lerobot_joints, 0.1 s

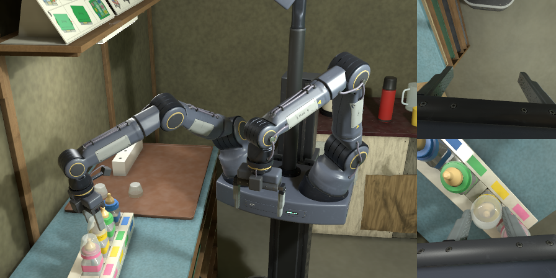R joints 8 55 -44 49 16 84 -16, 533 -471 169, -19 7 -98, 35 94 0, 51. L joints -36 34 -6 88 -15 69 38, 445 15 279, 0 0 -100, 0 100 0, 110. Torso joints 562. Base. Camera 1516 304 988, -84 -34 -41, -37 93 -1
{"right_j1.pos": 8.4, "right_j2.pos": 55.4, "right_j3.pos": -43.9, "right_j4.pos": 49.0, "right_j5.pos": 15.5, "right_j6.pos": 84.3, "right_j7.pos": -16.0, "right_grip.pos": 46, "left_j1.pos": -36.0, "left_j2.pos": 33.8, "left_j3.pos": -5.7, "left_j4.pos": 88.5, "left_j5.pos": -15.0, "left_j6.pos": 69.1, "left_j7.pos": 37.7, "left_grip.pos": 100, "t1.pos": 562.5, "forward.pos": 0.0, "left.pos": 0.0, "turn_left.pos": 0.0}

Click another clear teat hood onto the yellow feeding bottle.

{"right_j1.pos": 8.4, "right_j2.pos": 55.6, "right_j3.pos": -43.8, "right_j4.pos": 49.5, "right_j5.pos": 15.6, "right_j6.pos": 83.7, "right_j7.pos": -16.0, "right_grip.pos": 37, "left_j1.pos": -36.0, "left_j2.pos": 33.8, "left_j3.pos": -5.7, "left_j4.pos": 88.5, "left_j5.pos": -15.0, "left_j6.pos": 69.1, "left_j7.pos": 37.7, "left_grip.pos": 100, "t1.pos": 562.5, "forward.pos": 0.0, "left.pos": 0.0, "turn_left.pos": 0.0}
